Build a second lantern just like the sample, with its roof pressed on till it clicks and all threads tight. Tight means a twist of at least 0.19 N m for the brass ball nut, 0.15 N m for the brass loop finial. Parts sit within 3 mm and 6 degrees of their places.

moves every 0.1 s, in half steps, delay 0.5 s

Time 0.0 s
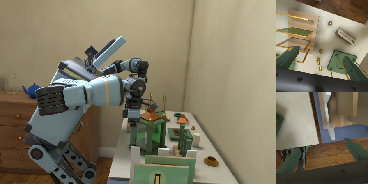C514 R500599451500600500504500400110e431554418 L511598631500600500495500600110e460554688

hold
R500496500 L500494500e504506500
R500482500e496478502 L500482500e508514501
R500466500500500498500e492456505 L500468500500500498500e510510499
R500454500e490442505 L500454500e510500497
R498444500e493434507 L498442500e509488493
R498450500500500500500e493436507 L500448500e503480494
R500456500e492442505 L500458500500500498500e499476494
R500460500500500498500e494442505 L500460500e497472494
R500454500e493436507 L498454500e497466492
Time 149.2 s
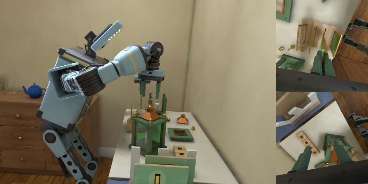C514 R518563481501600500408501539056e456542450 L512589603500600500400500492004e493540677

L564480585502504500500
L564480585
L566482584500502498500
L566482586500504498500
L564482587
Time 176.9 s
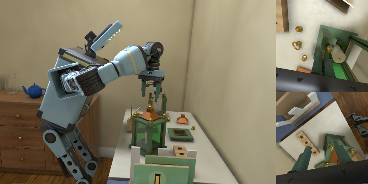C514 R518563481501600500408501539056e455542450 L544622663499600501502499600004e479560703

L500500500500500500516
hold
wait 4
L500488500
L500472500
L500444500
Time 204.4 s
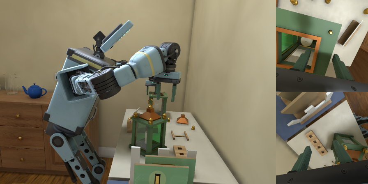C514 R535563471501600500408501538056e472542440 L534612678499600501400499501055e465556712

L502424498500494500500
L503406494500482500500
L505398489500466500500
L507398485500448502500
L508404481500436502500e530464481
L508414481500436500500e526464482
L507426483500444500500e524466482
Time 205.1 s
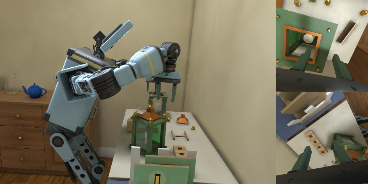C514 R535563471501600500408501538056e472542440 L534601678500600500400500499055e466554712

L507442487500454500500e517468486
Re498498498 L505456489502464500500e511466487
L503470494500476500500e505470489
L502482496500486500500e501480494
L500492498
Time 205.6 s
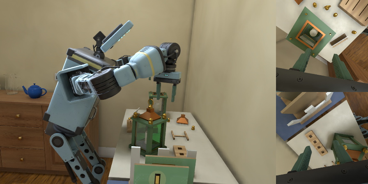C514 R535563471501600500407501538056e472542440 L536575674499600500411500454055e472546708

L500496500500498500500
hold
hold
hold
B500500506
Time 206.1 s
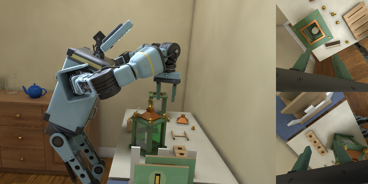C514 R535563471501600500408501538056e472542440 L537564671499600500429500429055e474538705

B500500516
B500500528
B500500538
B500500548
B500501557
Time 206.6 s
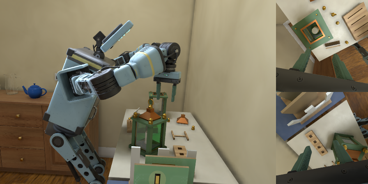C514 R535563471501600500407501538056e473542440 L537564672499600500430500429055e474538705

B500501565
B500500571
B499500575
B499500578
B500501579
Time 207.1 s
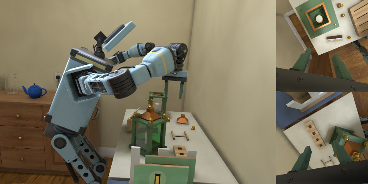C514 R549563491501600500403501523056e493542450 L520564689499600500442500419055e453538712

B500501579
B500500576
B500500572
B500500566
B500500560
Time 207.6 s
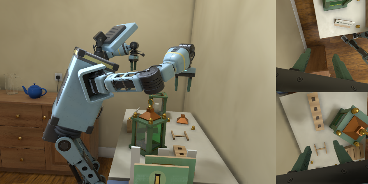C514 R565563526501600500400501498056e518542470 L487564711499600500464500407055e421538717

B500500551
B500501541
B500501531
B500500521
hold
